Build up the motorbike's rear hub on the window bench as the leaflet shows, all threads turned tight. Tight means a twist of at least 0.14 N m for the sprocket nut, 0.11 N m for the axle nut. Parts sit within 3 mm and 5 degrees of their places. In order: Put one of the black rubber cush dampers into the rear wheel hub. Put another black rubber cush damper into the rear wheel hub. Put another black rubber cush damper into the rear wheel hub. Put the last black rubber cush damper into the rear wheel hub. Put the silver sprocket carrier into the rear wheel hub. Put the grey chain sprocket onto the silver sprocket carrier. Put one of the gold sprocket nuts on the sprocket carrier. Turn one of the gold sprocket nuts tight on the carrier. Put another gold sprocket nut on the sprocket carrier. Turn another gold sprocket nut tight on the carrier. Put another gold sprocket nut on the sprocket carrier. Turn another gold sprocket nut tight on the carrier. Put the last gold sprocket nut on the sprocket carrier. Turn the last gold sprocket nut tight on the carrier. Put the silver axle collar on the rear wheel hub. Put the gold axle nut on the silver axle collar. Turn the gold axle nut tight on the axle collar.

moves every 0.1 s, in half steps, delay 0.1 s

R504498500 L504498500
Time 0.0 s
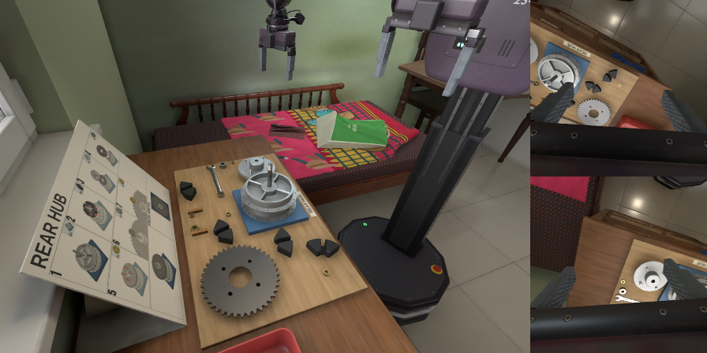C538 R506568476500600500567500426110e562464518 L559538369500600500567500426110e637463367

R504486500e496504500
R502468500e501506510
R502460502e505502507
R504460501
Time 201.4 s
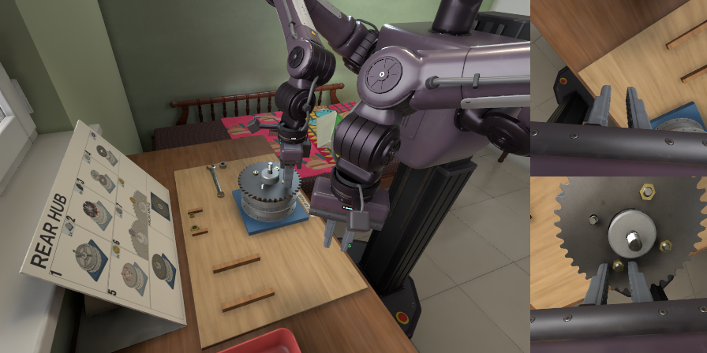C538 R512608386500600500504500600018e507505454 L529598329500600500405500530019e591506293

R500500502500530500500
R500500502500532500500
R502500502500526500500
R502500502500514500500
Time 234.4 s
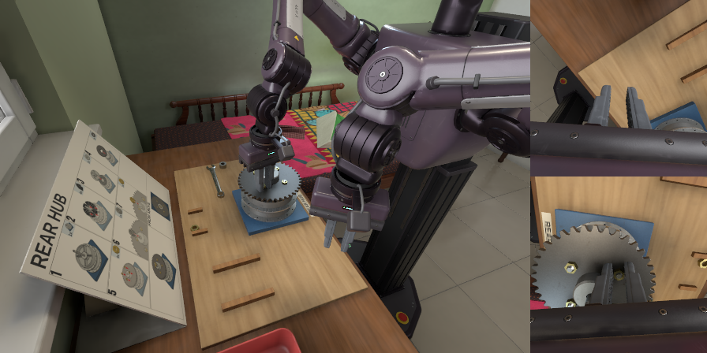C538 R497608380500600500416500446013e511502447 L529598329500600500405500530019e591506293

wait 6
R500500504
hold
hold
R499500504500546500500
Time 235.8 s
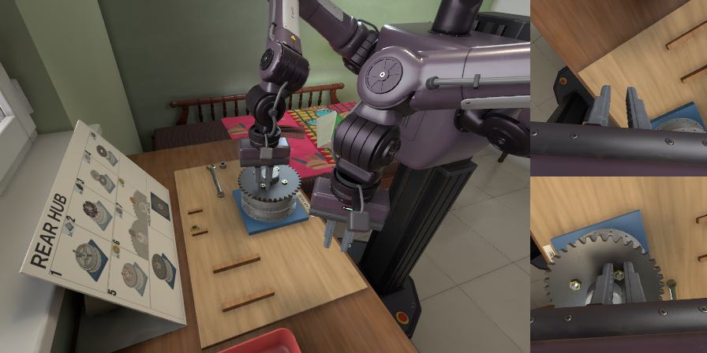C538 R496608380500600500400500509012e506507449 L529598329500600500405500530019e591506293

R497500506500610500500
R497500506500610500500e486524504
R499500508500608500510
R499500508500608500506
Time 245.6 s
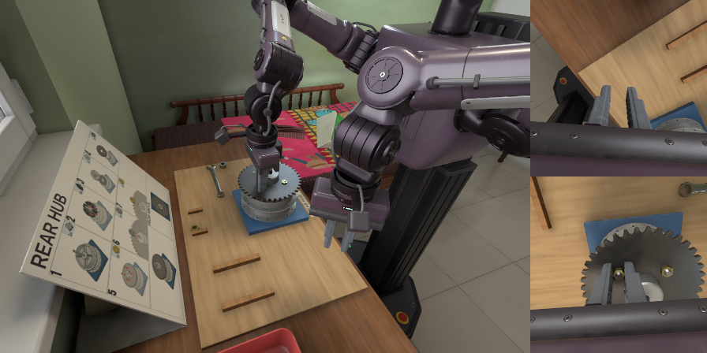C538 R495608381500600500484500599014e502515452 L529598329500600500405500530019e591506293

R500500504500494500500
R502498502500468500500
R502498500500462500500
R502500502500462500500
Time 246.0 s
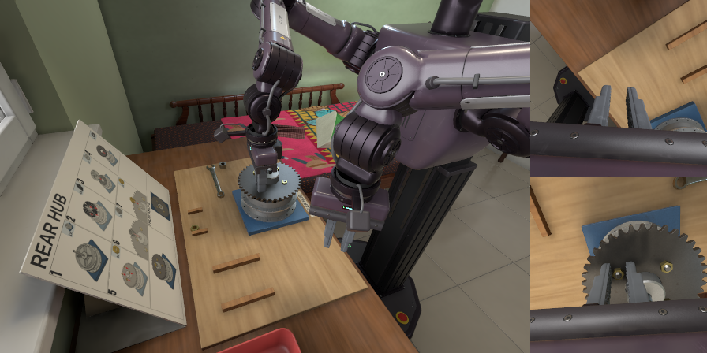C538 R495608381500600500470500595018e502514452 L529598329500600500405500530019e591506293

R502500502500458500500
R504498500500432500500e510480487
R504498498500406502500
R506500497500394500500
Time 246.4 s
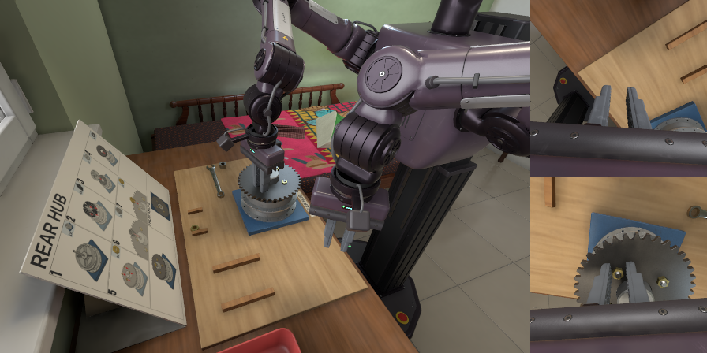C538 R495608381500600500427500568018e504510450 L529598329500600500405500530019e591506293

R506500499500392500500
R506498503498390500500e521472489
R506498503498390500489
R506498503500392500500
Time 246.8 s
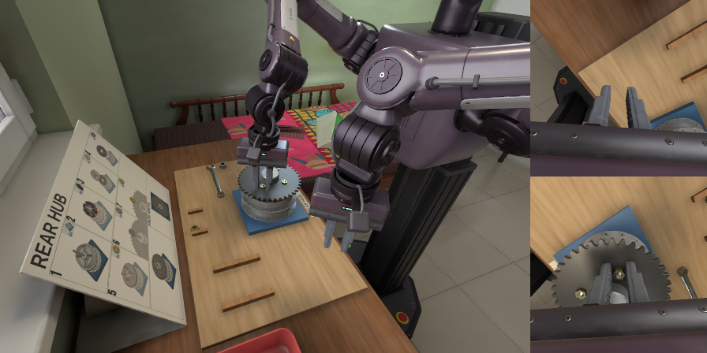C538 R496608380500600500400500491018e509504448 L529598329500600500405500530019e591506293

R504498503500408500500
R502498502500484500500
R498500502500566500500
R496500502500602500500
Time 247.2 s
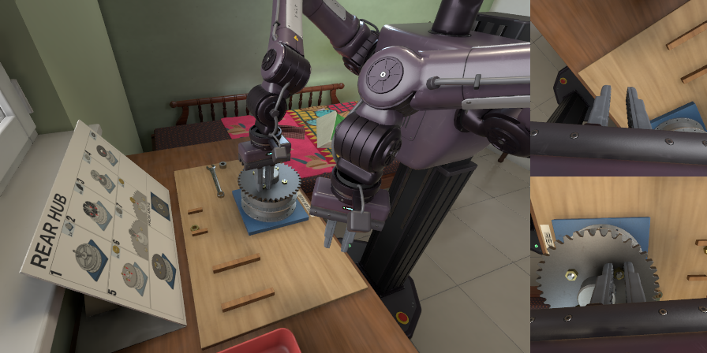C538 R497608380500600500403500478013e509504448 L529598329500600500405500530019e591506293

R497500504500610500500e481526506
R497500504498610500500
R496500502498610500500
R497500504500610500500
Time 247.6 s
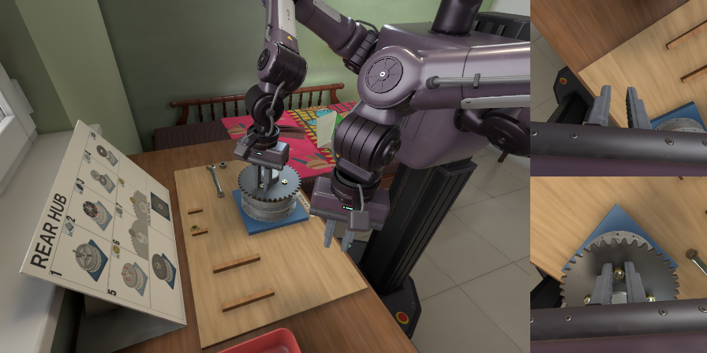C538 R496608380500600499418500557013e505510450 L529598329500600500405500530019e591506293

R497500506500610500510
R499500508500608500505e489522505
R499500508500594500500
R500498504500518500500
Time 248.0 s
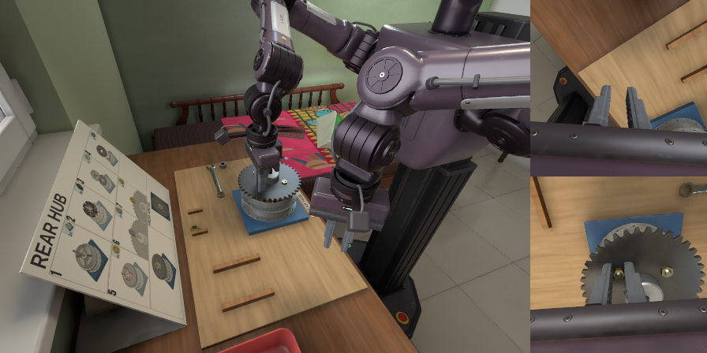C538 R495608381500600499483501599014e502515452 L529598329500600500405500530019e591506293

R502498502500434500500
R504500498500398500500
R506500497500392500500e516474482
R506498499500390502500
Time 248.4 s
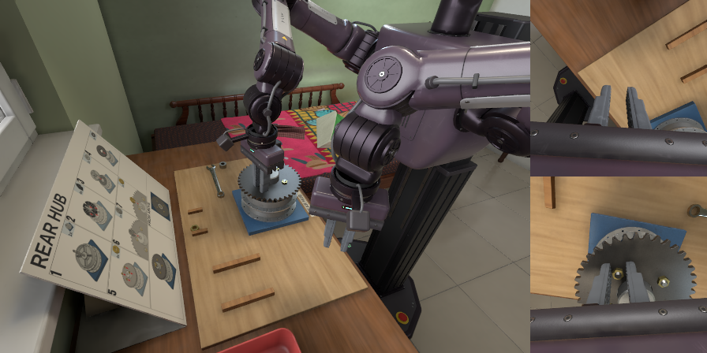C538 R495608381500600500428500569018e504511450 L529598329500600500405500530019e591506293

R506498499500390502500
R506498499500390500500
R506500501500392498488e519474488
R506500503500392500500
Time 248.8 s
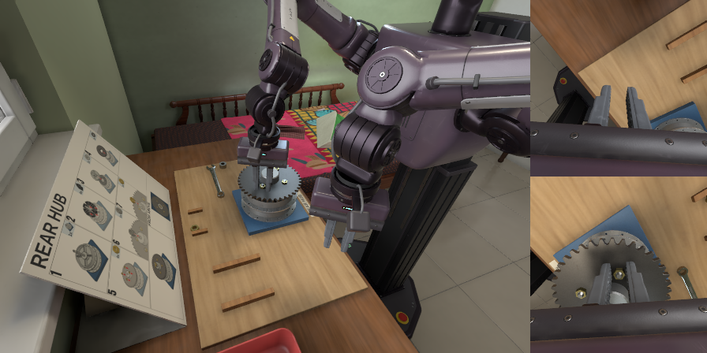C538 R496608380500600500400500492018e508505448 L529598329500600500405500530019e591506293

R505498505500398500500
R504498503500436500500
hold
hold
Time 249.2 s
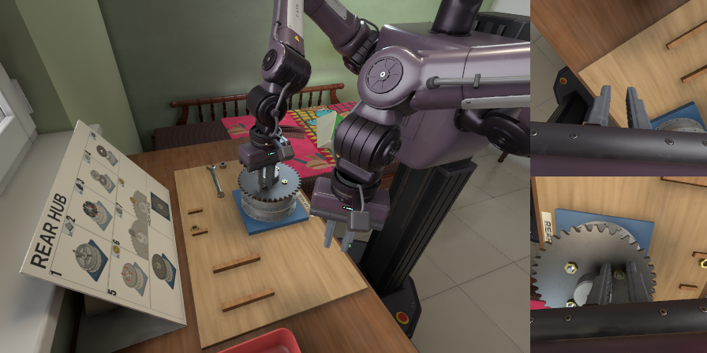C538 R497608380500600500416500446018e511501446 L529598329500600500405500530019e591506293

hold
hold
hold
hold
R500498504498500500505
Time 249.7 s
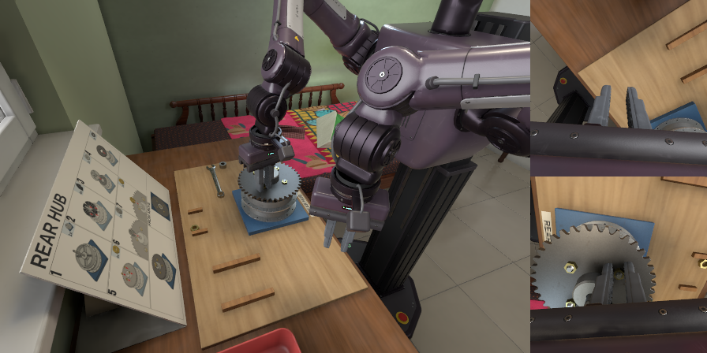C538 R497608380500600500416500446013e511501446 L529598329500600500405500530019e591506293

hold
R500498504500500500500
hold
hold
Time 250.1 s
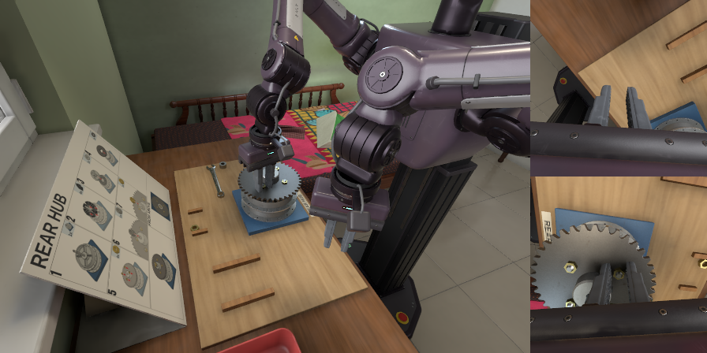C538 R497608380500600500416500446018e511501447 L529598329500600500405500530019e591506293

hold
R502500502500508500500
R500498502500526500500
R500498502500538498500
R500498500498540498500
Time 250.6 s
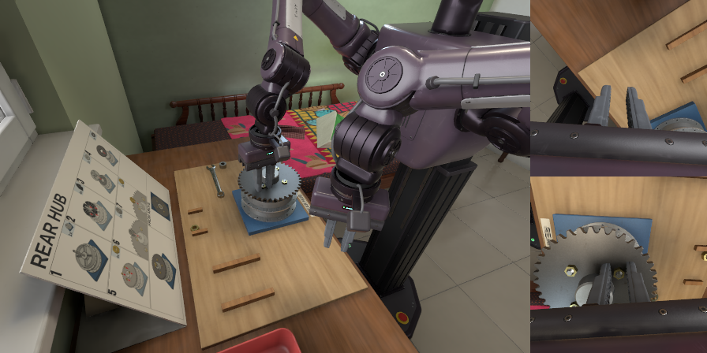C538 R497608380500600500408500461018e510503447 L529598329500600500405500530019e591506293

R500498502500530500488
R500498502500514500500
hold
hold
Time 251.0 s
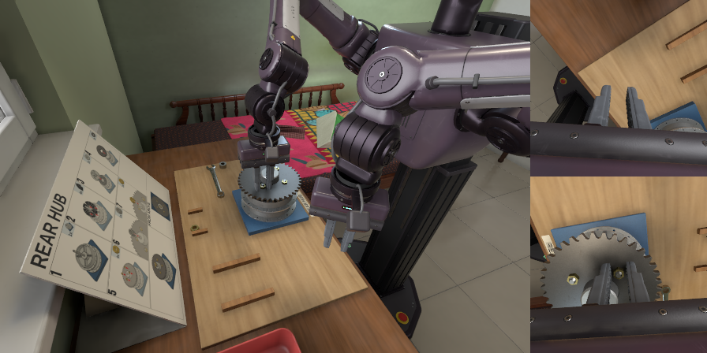C538 R497608380501600500403501474018e509504448 L529598329500600500405500530019e591506293

hold
hold
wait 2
R500498502500516500500
R500498502500532500500
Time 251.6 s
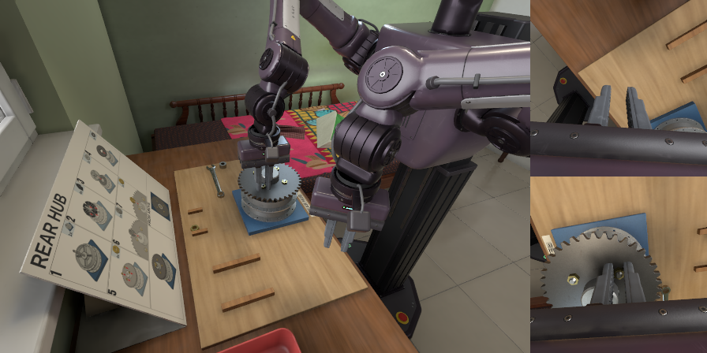C538 R497608380501600500403501476012e509504448 L529598329500600500405500530019e591506293

R500498502500540500500
R500500502500540500500
R500500502500540500500
R500500502500540500500e496506500
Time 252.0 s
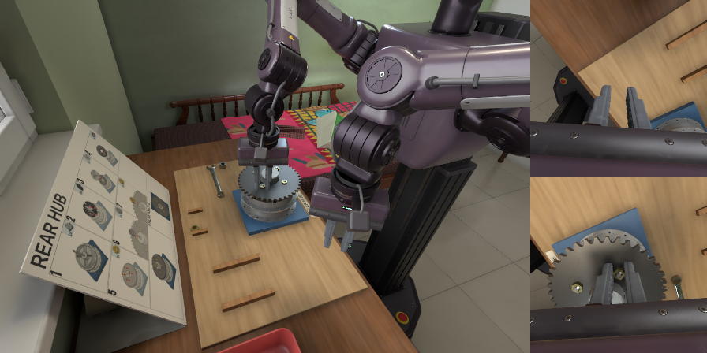C538 R496608380501600500400501504013e507506449 L529598329500600500405500530019e591506293

R500500504500538500500
R500498504500538500500
R500498502500538500500
R500500502500536500500
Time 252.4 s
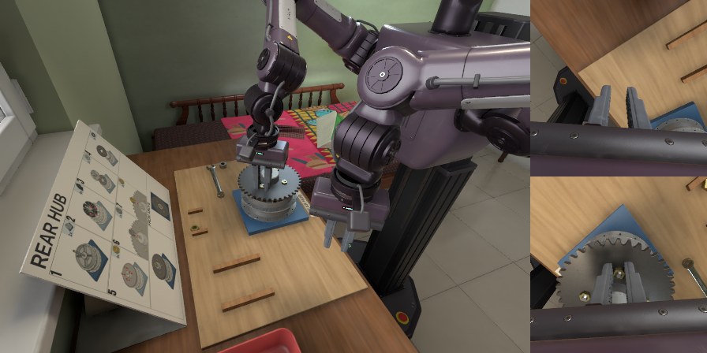C538 R496608380501600500406501533014e506508449 L529598329500600500405500530019e591506293

R500500504500522500500
hold
hold
R502498502500500500510 L509498477
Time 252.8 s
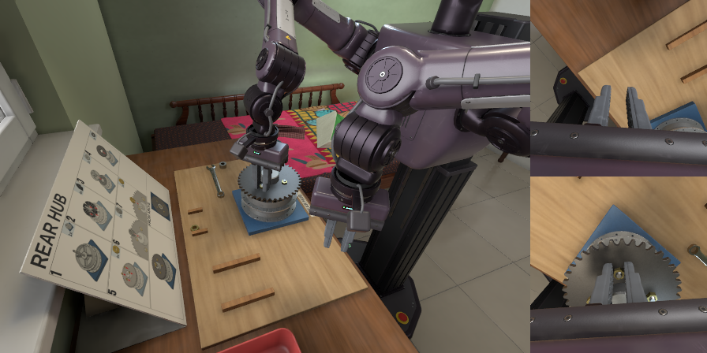C538 R496608380501600500411501545013e505509450 L529598329500600500405500530019e591506293

R502498502500500500506 L516498454
L520498447
L516500454
L509498475
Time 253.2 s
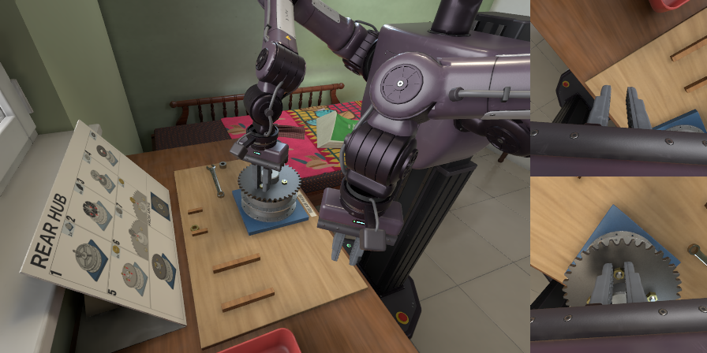C538 R496608380501600500411501546014e505509450 L532598319500600500405500530019e599510289

R500496504 L503498494
R499478506
R493458511500506500500
R479458529500534500500 L502498504
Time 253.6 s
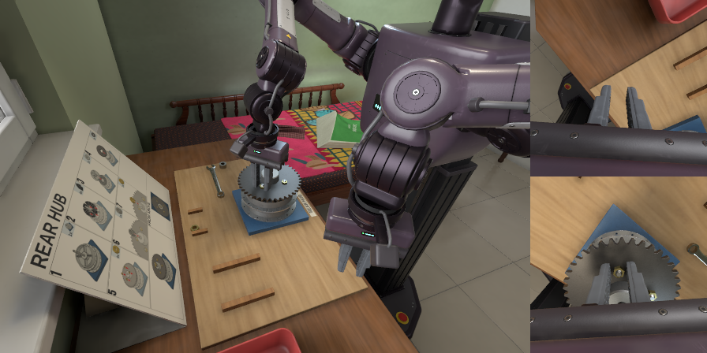C538 R495605381501600500411501546019e506507451 L533598317500600500405500530019e599510289

R465472547500564500513
R455494558500582500500
R447512563500586500500e487522544
R447520563500588500500e487524544
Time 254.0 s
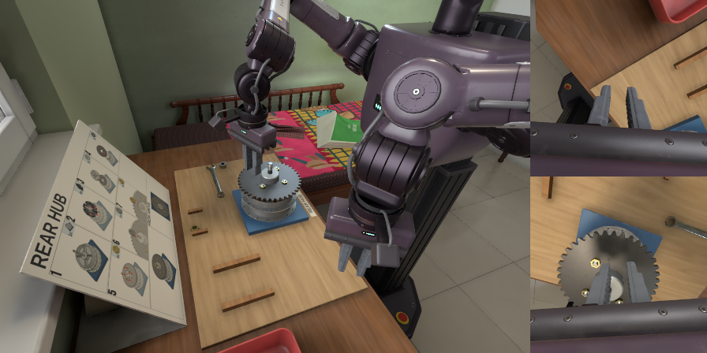C538 R487601391501600499445501583019e504509462 L533598317500600500405500530019e599510289

R449520563500588500500e487528542
R450522565502588500500
R450522565502586500500
R449522563500586500500
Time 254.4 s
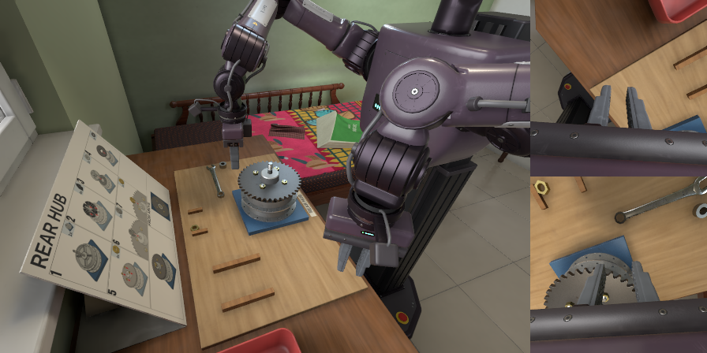C538 R475606404501600500509500600032e502516472 L533598317500600500405500530019e599510289

R449522563500588500500
R449524563500588500500e495528525
R453526560500586500500e496526521
R458534552502582502500e494532515
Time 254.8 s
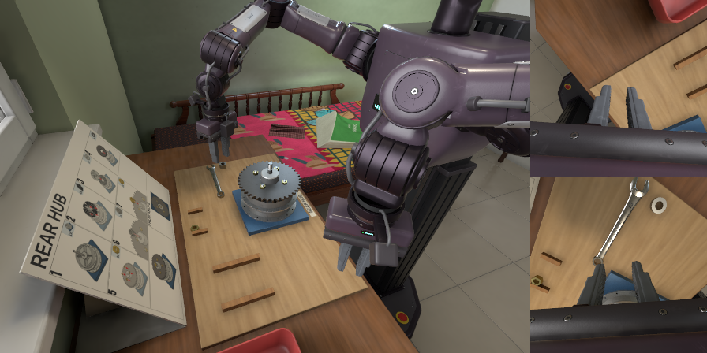C538 R463611418501600499570500572032e501522480 L533598317500600500405500530019e599510289

R469544540502574502500e491534507
R483546524500548500500
R495538509500522500500
R500520502
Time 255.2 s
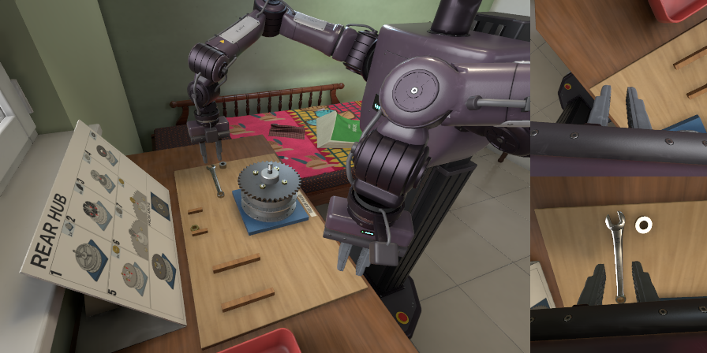C538 R457621425501600500594499534032e500528482 L533598317500600500405500530019e599510289

hold
hold
R502498502
hold
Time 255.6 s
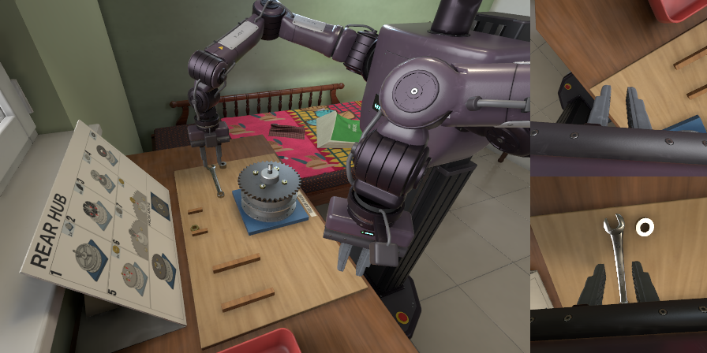C538 R457622425500600500595500532032e500529482 L533598317500600500405500530019e599510289

hold
R502500500 L502498500
hold
R502498500
hold
R502498500
hold
R502510502
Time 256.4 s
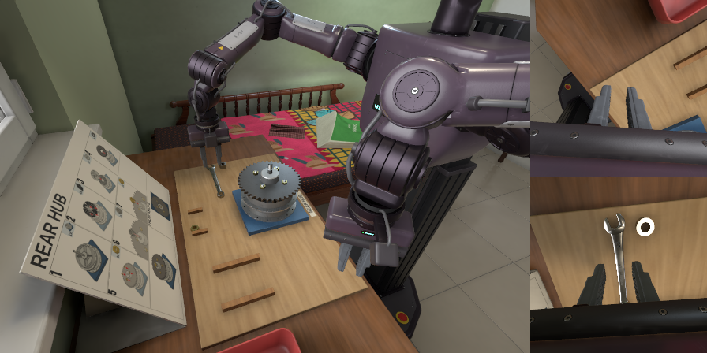C538 R457622425500600500595500533032e499529481 L533598317500600500405500530019e600510289

R504530501
R504542501
R502542500
R502534500
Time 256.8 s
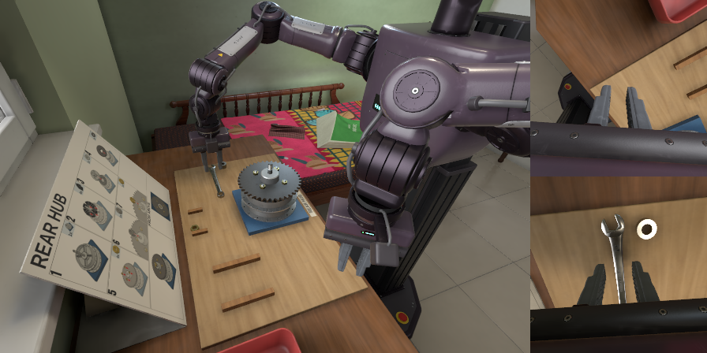C538 R457629425501600500595500533032e498533480 L533598317500600500405500530019e600510289

R502522502
R502512502500500502474
hold
hold
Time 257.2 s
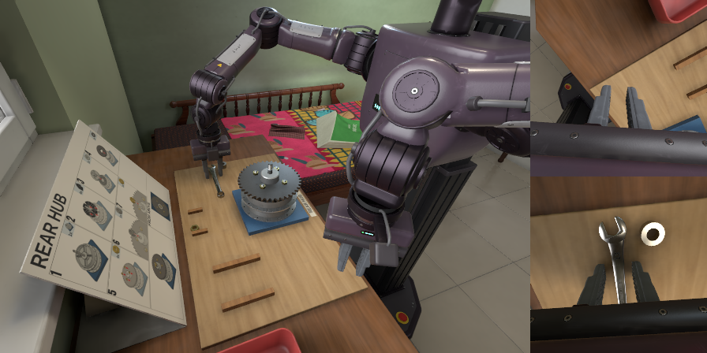C538 R457634425500600500595500532032e498535480 L533598317500600500405500530019e600510289

hold
hold
hold
R502492500
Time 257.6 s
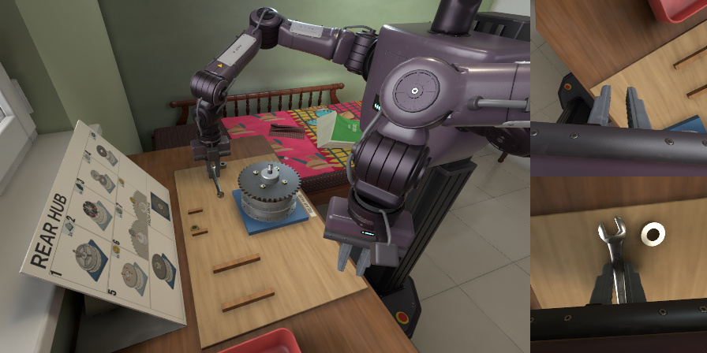C538 R457634425500600500595500533013e498535480 L533598317500600500405500530019e600510289

R502478500
R504460500500494500500
R506446499500480500500
R510446497500458500500e508464497
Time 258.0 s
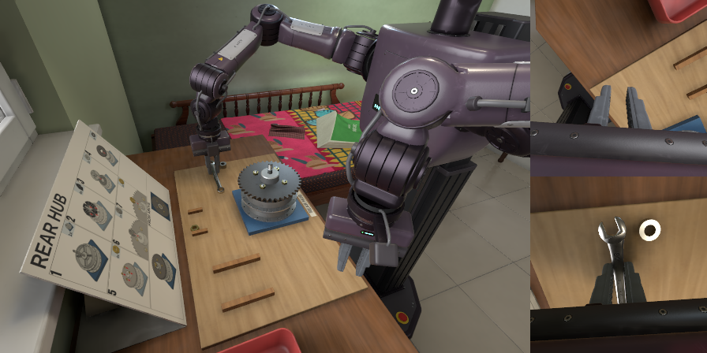C538 R458626425500600500592500539013e499531481 L533598317500600500405500530019e600510289

R513456494500430500500e507462493
R515464492500414500500e507466491
R517468490500410500500 L502500500
R519470488500410500500
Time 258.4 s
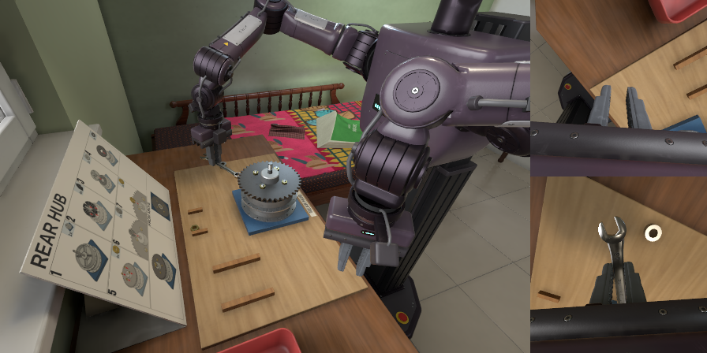C538 R461618423500600500553500585013e501523481 L533598317500600500405500530019e600510289

R521470487500410500500
R525472487500408500500e508468487
R526474485500408500500e510466485
R526476483500408500500e508474487
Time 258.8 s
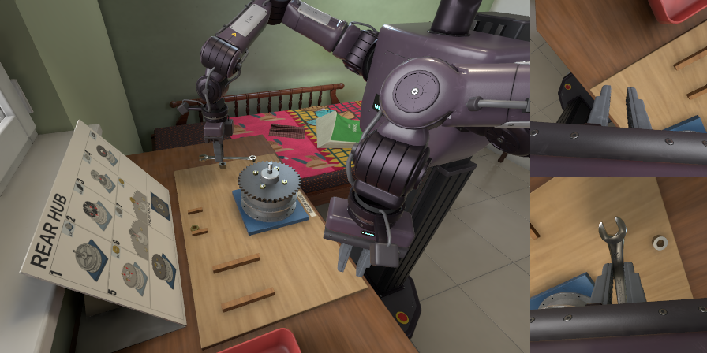C538 R465612419500600500485500599013e503516479 L533598317500600500405500530019e600510289

R526478485500410500500e503490494
R528478482500410500500e503490494
R528480482500410498500
R528480482500408498500
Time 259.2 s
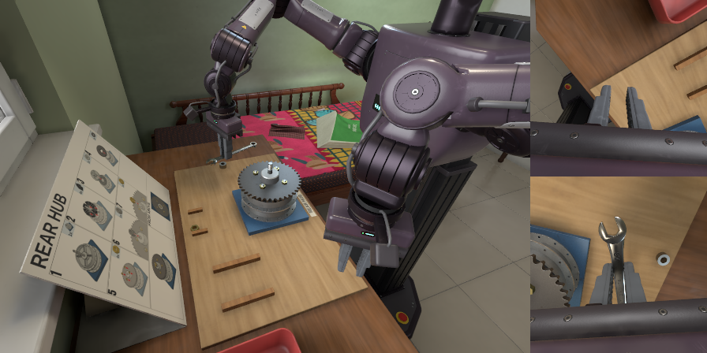C538 R471608415500600500425500566013e505512478 L533598317500600500405500530019e600510289

R528482484500408500500
R530482484498408500500e503492494
R528482482498410500500
R528484482500412500500
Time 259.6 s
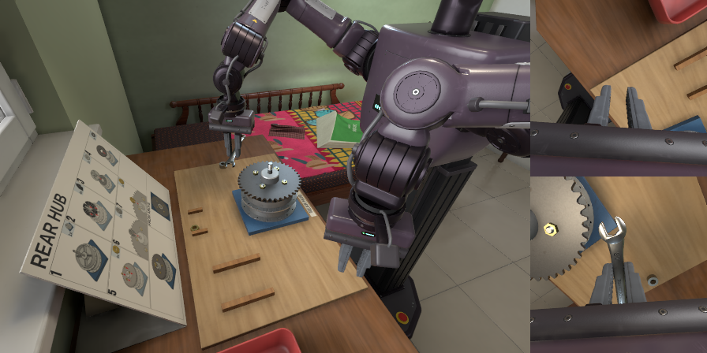C538 R477604411500600499400500501013e506509476 L533598317500600500405500530019e600511289

R528488482500414500500
R525498487500428500500
R515508492500452500500e493508491
R508512497500476500500e487520496
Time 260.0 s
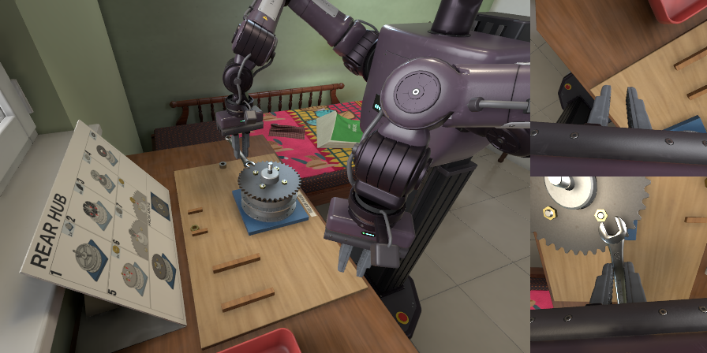C538 R482604408500600500413500450013e507507474 L533598317500600500405500530019e600510289

R504508501500492500500e492514499
hold
hold
hold
